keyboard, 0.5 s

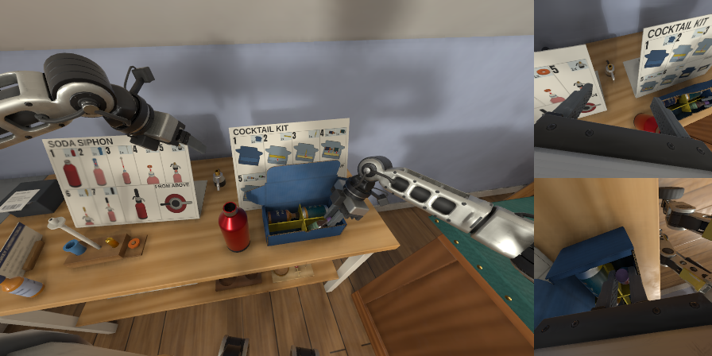R 200 496 299, -32 94 -12, 9 -10 -99, 18. L -207 258 369, 21 82 54, 93 0 -36, 95. Base. Camera 567, 0 72 70, 100 0 0

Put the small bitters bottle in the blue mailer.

R> d3 f17 k2 q2 l17 x18
